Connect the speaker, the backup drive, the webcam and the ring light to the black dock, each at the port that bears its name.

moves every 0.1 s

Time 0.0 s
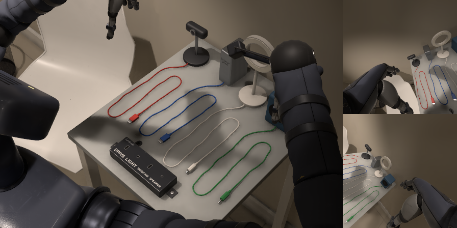C550 R553686421500600500543500590096t515488623i521606624m504606625r487607622l472604602e545652319 L466686485500600500457500410096t515512623i521394624m504394625r487393622l472396602e392686476

hold
Rm500498500
Ri498500500m500481499r500489501l500498501
Ri496500500m500456485r500458494l502476507
Ri495500500m502444462r502436467l506446496
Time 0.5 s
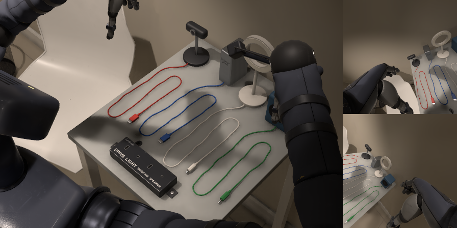C550 R553686421500600500543500590086t515488623i518605624m504573618r487578620l473590608e545652319 L466686485500600500457500410096t515512623i521394624m504394625r487393622l472396602e392686476

Rm502458456r503448447l507438468
Ri498500500m502481468r502475456l504462454
Rr501496479l502488462
Rm500499494l500500484
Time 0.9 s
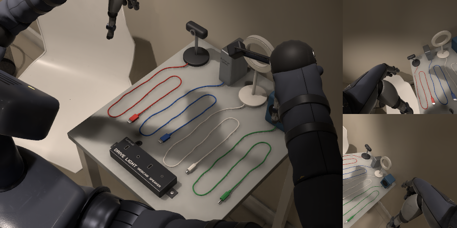C550 R553686421500600500543500590071t515488623i516605624m506543578r490539571l478539563e545652319 L466686485500600500457500410096t515512623i521394624m504394625r487393622l472396602e392686476

Rm500500495r500501495l501500495
Rl500500498
R502499501502501500500r500500498
R505497502504501500500r500500499
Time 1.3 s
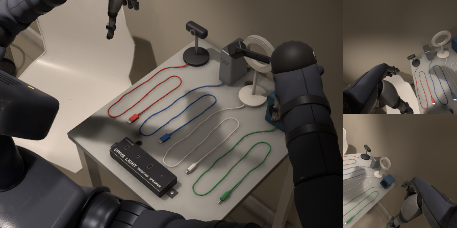C550 R553685421500600502544498590072t515488623i516605624m506543574r490539567l478539560e546652319 L466686485500600500457500410096t515512623i521394624m504394625r487393622l472396602e392686476

R508495503507502500500e500504494
R511493505510503499500r500501499e499505492
R513490506512503499500e500508491
R515488507515503500500e501511490
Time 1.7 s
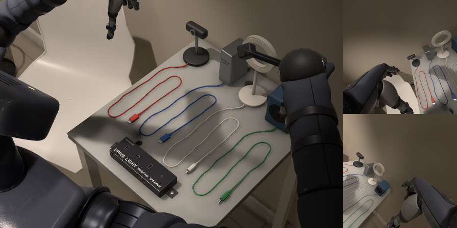C550 R559682424501598518547484587072t515488623i516605624m506543574r490540566l478539560e546655316 L466686485500600500457500410096t515512623i521394624m504394625r487393622l472396602e392686476

R517486508518503500500e502514488
R518483509520503499500e503516488
R518481509522503499500e503518488
R518479508523502500500e503521489
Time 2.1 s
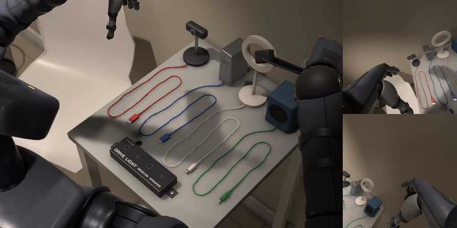C550 R566674429503588547550458576072t515488623i516605624m506543574r490540566l478539560e547661310 L467686485500600500457500410096t515512623i521394624m504394625r487393622l472396602e392686476

R518477508525501500500e504524490
R517475508527500500500e505526492
R514475508528498501500e507529495
R510476508528496501500e508531499
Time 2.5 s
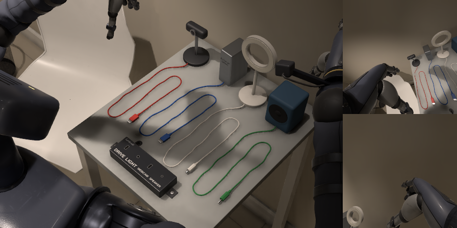C550 R573662433501563578550432554072t515488623i516605624m506543574r490540566l478539560e549672307 L467686485500600500457500410096t515512623i521394624m504394625r487393622l472396602e392686476

R504478509528494501500
R496480511527490501500
R489484513525487501500
R485491516522485502500
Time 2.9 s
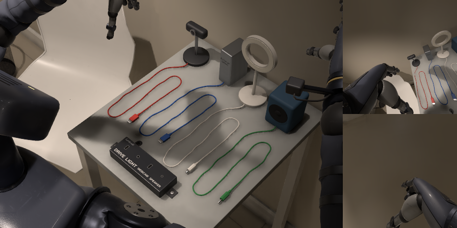C550 R570653438486530595544416532072t515488623i516605624m506543574r490540566l478539560e553685311 L467686485500600500457500410096t515512623i521394624m504394625r487393622l472396602e392686476

R481500520517483503500
R476508523512481502500e511522529 Le500500499
R468513526509478500500
R458517527505476499500e510512534
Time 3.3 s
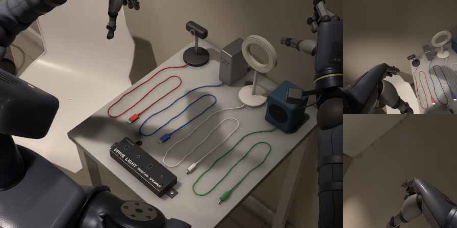C550 R557657449458513590536412530072t515488623i516605624m506543574r490540566l478539560e558695323 L467686485500600500457500410096t515512623i521394624m504394625r487393622l472396602e392686476

R450522526501474497500e508504534
R445523522498473495500e507498535
R442529519494472493500e505497534
R442533515491472490500e504493536
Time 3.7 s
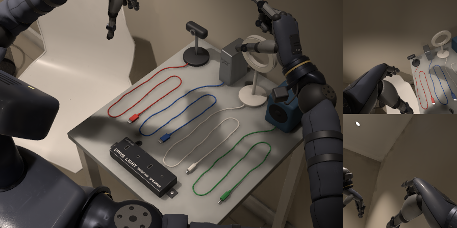C550 R532668457427522565513412545072t515488623i516605624m506543574r490540566l478539560e561696338 L467686485500600500457500410096t515512623i521394624m504394625r487393622l472396602e393686476

R445537510488473488500e502489535
R450539505485475486500e500485532 Le500501500
R457541500482477485500e498481530
R465541496481479483500e497479528
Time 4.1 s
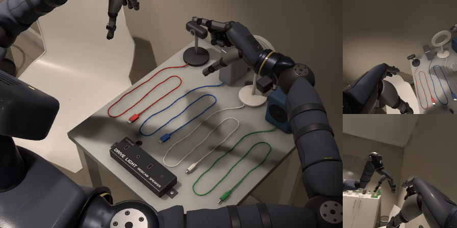C550 R511687457417549526476426563072t515488623i516606624m506543574r490540566l478539560e561690352 L466686485500600500457500410096t515512623i521394624m504394625r487393622l472396602e393686476

R474540494480482482500e496480524
R482538491480485482500e495479522
R491536490480488481500e494478520
R498531489482491481500e494479516
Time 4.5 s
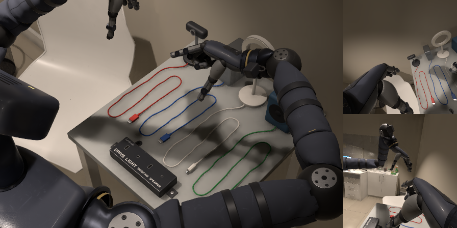C550 R505704452432573491446458572072t515488623i516606624m506543574r490540566l478539560e559681362 L467686485500600500457500410096t515512623i521394624m504394625r487393622l472396602e393686476

R502526489483493483500e494481513
R506522490485495484500e494483511
R508518491487497485500e494484510
R508513492489498487500e495487507
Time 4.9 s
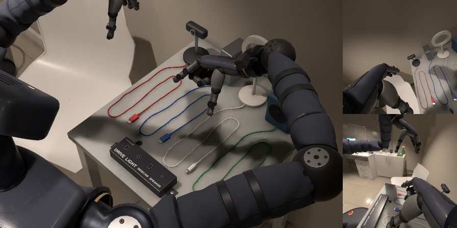C550 R508714447450582470435488575072t515488623i516606624m506543574r490540566l478539560e557674367 L467686485500600500457500410096t515512623i521394624m504394625r487393622l472396602e393686476

R508509494491498490500e495488506
R507506495494499493500
R503503497497500496500
R501502499499500498500
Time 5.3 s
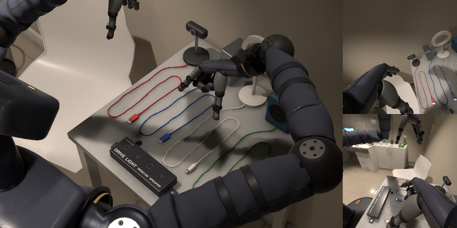C550 R511716445458583463434499575072t515488623i516606624m506543574r490540566l478539560e556670368 L467686485500600500457500410096t515512623i521394624m504394625r487393622l472396602e393686476

hold
hold
R498503501t500502501i500498501
R496508502t500510501i500490501
R492521506t500512501i500489501
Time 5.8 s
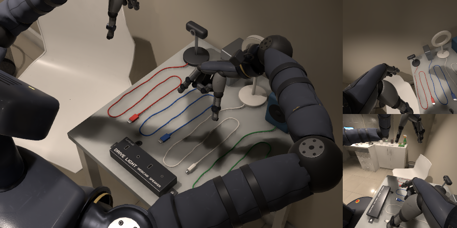C550 R510718445458583463433500575068t515490624i516602625m506543574r490540566l478539560e556671369 L467686485500600500457500410096t515512623i521394624m504394625r487393622l472396602e393686476

R486535510t500513501i499487499
R481549514499500500500i499487490
R478557517i500485483
R477559517t500501497i501489484
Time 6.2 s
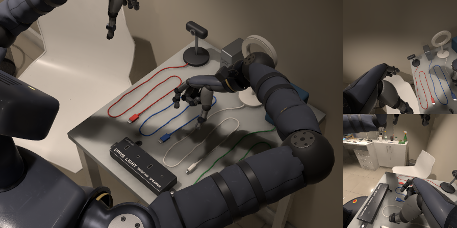C550 R503737451458583462433501574044t515504625i515582616m506543574r490540566l478539560e554678378 L467686485500600500457500410096t515512623i521394624m504394625r487393622l472396602e393686476

R478556516t500505493i502491491
R481548514t500510486i501491498
R485538511t500511484i500495500
R490526507t501510487i501496500
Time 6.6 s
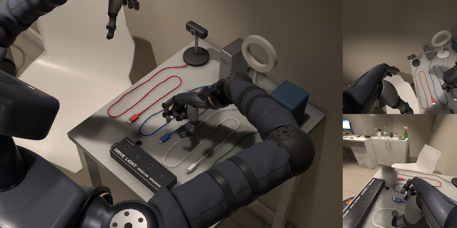C550 R495758457458582462433501574028t516514613i517571608m506543574r490540566l478539560e550689389 L467686485500600500457500410096t515512623i521394624m504394625r487393622l472396602e393686476

R494515504t501509494i500498500
R497507502t501506499i500499500
Rt500503499i501494498m500500499r500500499l501500499
Rt500499500i500499500m500500501r500500499l501500500
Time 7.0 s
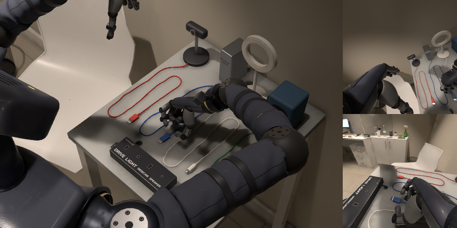C550 R493763459458583462433500574019t517522607i517568607m506543574r490540566l479539560e549692391 L467686485500600500457500410096t515512623i521394624m504394625r487393622l472396602e393686476

Rt500503499i500501500m500500501r500499500
Rt500506498i500497499m500500499r500500499l500500499
Rt501513496i502489495m500500497r500500497l500500498
R500500500t500501500i500499500m500501500r500501500l500501500
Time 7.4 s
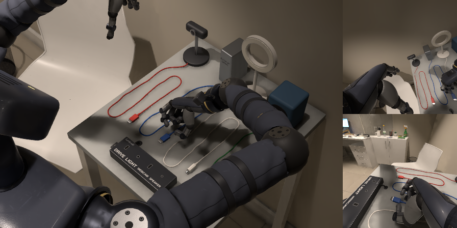C550 R493762459458583462433500575011t517528605i518564606m506543573r490540565l479539558e549692391 L467686485500600500457500410096t515512623i521394624m504394625r487393622l472396602e393686476

R499502500t500499502i499504502m500500502r500500501l500500501
R498504500r500500502
R496509500500499500500
R494514501
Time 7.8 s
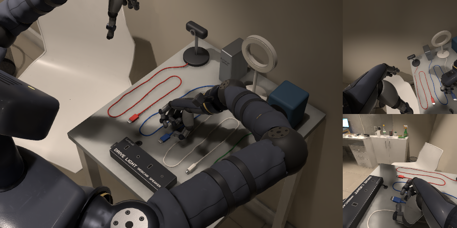C550 R492764459458583462433500574014t517527607i517568607m506543575r490540566l479539559e548693392 L467686485500600500457500410096t515512623i521394624m504394625r487393622l472396602e393686476

R493516501
R493516501501499500500
R495512502
R497508502
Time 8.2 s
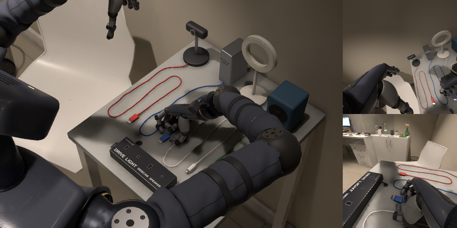C550 R490771459459583462432500573014t517527607i517568607m506543575r490540566l479539559e547697394 L467686485500600500457500410096t515512623i521394624m504394625r487393622l472396602e393686476

hold
R499503500
hold
Rt499499500
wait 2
R500503499t500505500i501495500
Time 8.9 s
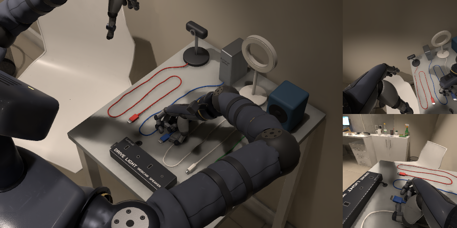C550 R489771460459583463432499574014t518526606i517568607m506543575r490540566l479539559e546697394 L466686485500600500457500410096t515512623i521394624m504394625r487393622l472396602e393686476

hold
R500503499499500500500
Ri500495500
Rt499502500i500495500
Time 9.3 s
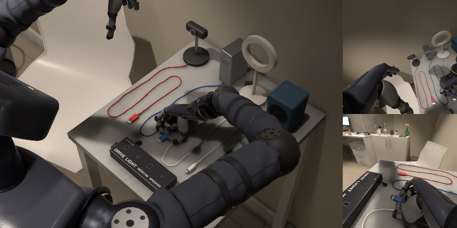C550 R489771460459583463432500574008t518530606i518563608m506543575r490540566l479539559e546697394 L466686485500600500457500410096t515512623i521394624m504394625r487393622l472396602e393686476

Rt499502500i500495500
Rt499503500i500495500
Rt500503498i501496498m500500499
Rt501512494i503488493m500500497r500501498l500501498
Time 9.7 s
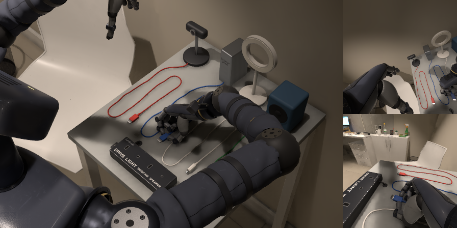C550 R489771460459583463432500574005t518532606i518559608m506543574r490540566l479539559e546697394 L466686485500600500457500410096t515512623i521394624m504394625r487393622l472396602e393686476

Rt502520489i504481488r500500497l501500497
Rt502522488i504479486m500500497l501500497
Rt502522487m500500497r500500497l501501497
Rt502523487i504478485m500500497r500500497l501500498
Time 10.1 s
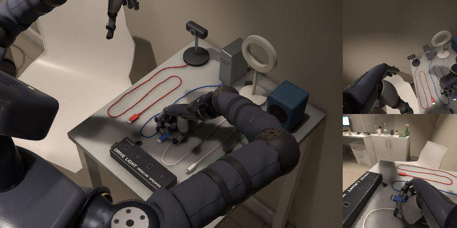C550 R489771460459583463432499573004t518533606i519559608m506543570r490540563l479539556e546697394 L466686485500600500457500410096t515512623i521394624m504394625r487393622l472396602e393686476

Rm500500497r500500497l500500498
Rt503523486m500500497r500500497l500500498
R500502499
R500500499501499500500m500500497r500501497l500501498
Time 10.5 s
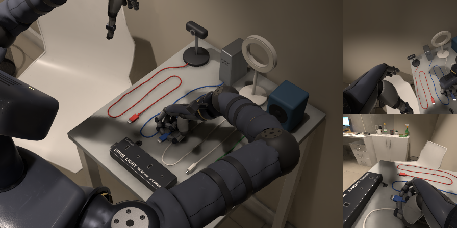C550 R489771460459583463432499573003t518533606i518559609m506543567r490540559l479540553e546697394 L466686485500600500457500410096t515512623i521394624m504394625r487393622l472396602e393686476

R500492499504497500500
R499481498508494500500
R497469497514490500500t502520488i504480487m500501498r500501498l500501498
R493463495520486501500t501515492i503484491m500501497
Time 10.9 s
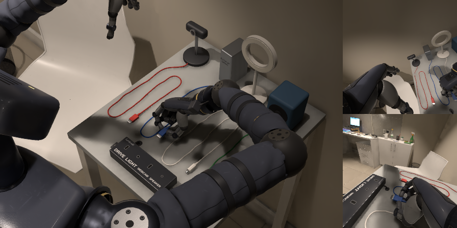C550 R488762459463589472424488564004t518533607i518559609m506544564r490541557l478541551e549694391 L467686485500600500457500410096t515512623i521394624m504394625r487393622l472396602e393686476

R489464493525482501500t500511494i502488493
R487471491527480501500t501513493i502487492m500501499r499501499l500501499
R485479490528480501500t501515492i503485490l500501500
R483486489528479501500t501513493i503487492r499502499
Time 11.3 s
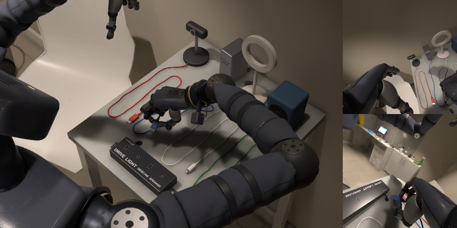C550 R482751456467594500410468530004t518533607i518559609m506545562r490542555l478542550e553693384 L467686485500600500457500410096t515512623i521394624m504394625r487393622l472396602e393686476

R482490489528479501500t501515492i503485491r500501500
R482493489528479501500t502517491i503483489e504510491
R483496489529480501500t503519489i502481487
R483498489529479501500t503521487i503479485
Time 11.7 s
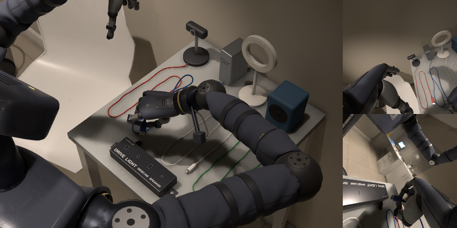C550 R475748453462588529408464486004t518533607i518559609m506545562r490543556l478542550e554698380 L466686485500600500457500410096t515512623i521394624m504394625r487393622l472396602e393686476

R484500489529479501500t503524485i505478483
R485502490528479501500
R485505490528480501500
R485506491527480502500
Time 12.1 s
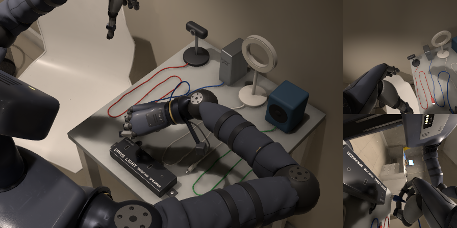C550 R467748449449570549419479446004t518533607i519559609m506545562r490543556l478542550e554706378 L467686485500600500457500410096t515512623i521394624m504394625r487393622l472396602e393686476

R488507493524482501500
R491507495520485501500
R494506496515489500500t502522486i504479485
R496505498510494500500t501518490i503482489r500501499
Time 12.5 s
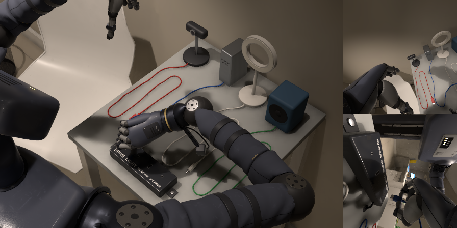C550 R463750448438556555432496427004t518533607i519559609m506545562r490543556l478542550e553712377 L467686485500600500457500410096t515512623i521394624m504394625r487393622l472396602e393686476

R498503499505497500500t500513493i502486492m500501499l500500499
R499501499502498500500t501511494i502488493
R500500500
Rt501512494i498488492m500499501r500500501l501500501
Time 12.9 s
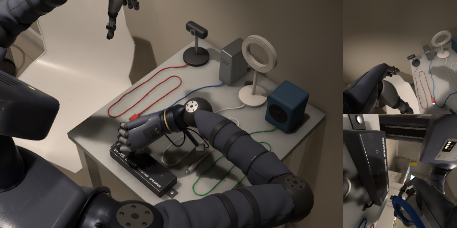C550 R463751447436554555434498425005t518533607i520559609m506546561r490544555l478542550e553713377 L467686485500600500457500410096t515512623i521394624m504394625r487393622l472396602e393686476

hold
hold
hold
hold
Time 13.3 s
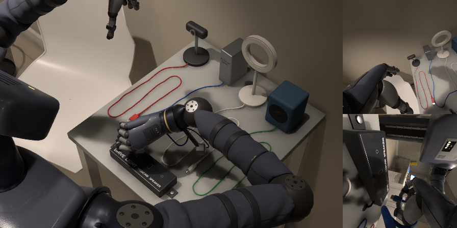C550 R463751448436554555434498425004t518533607i518559609m506545562r490544556l478542551e553713377 L467686485500600500457500410096t515512623i521394624m504394625r487393622l472396602e393686476

hold
hold
hold
hold
hold
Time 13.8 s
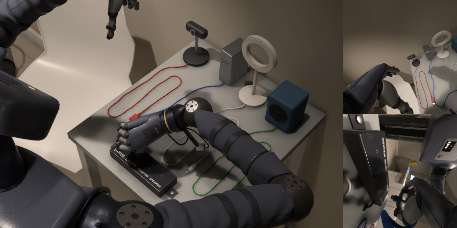C550 R463751448436554555434498425004t518533607i518559609m506545562r490544556l478542551e553713377 L467686485500600500457500410096t515512623i521394624m504394625r487393622l472396602e393686476

hold
hold
R500502499501500500500
R499504499502500499500
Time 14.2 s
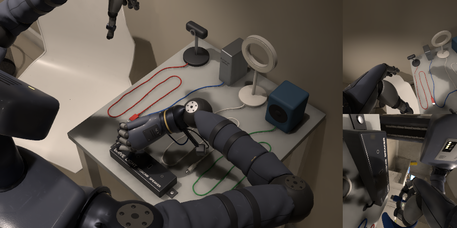C550 R463752447436553556434499425004t518533607i518559609m506545562r490544556l478542551e553713377 L466686485500600500457500410096t515512623i521394624m504394625r487393622l472396602e393686476

R499509499503500498500
R498512499503500498500
R499514499
R499512499
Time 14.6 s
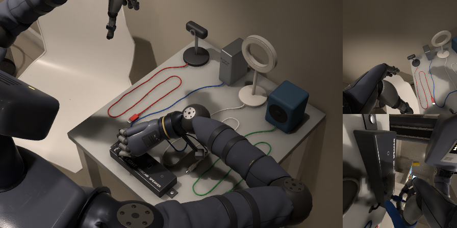C550 R463757447437553557434502425004t518533607i518559609m506545562r490544556l478542551e552715377 L466686485500600500457500410096t515512623i521394624m504394625r487393622l472396602e393686476

R500509499
R500507500t502513493i503486492
Rt502515492i503484491
Rt503518490i504482489
